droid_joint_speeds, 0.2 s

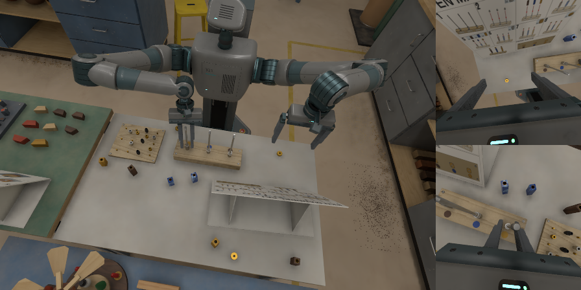R joints 117 33 -94 133 -90 82 89, 494 -88 898, 38 8 -92, 21 -98 0, 32. L joints 139 46 -108 94 -55 106 -132, 523 308 1087, 0 0 -100, 0 -100 0, 128. Torso joints 483. Base. Camera 996 61 1756, -52 -2 -85, -15 99 7

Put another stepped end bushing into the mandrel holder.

[0.00, 0.00, 0.00, 0.00, 0.00, 0.00, 0.00, 0.72, 0.00, 0.00, 0.00, 0.00, 0.00, 0.00, 0.00, 0.00, 0.000, 0.000, 0.000, 0.00]
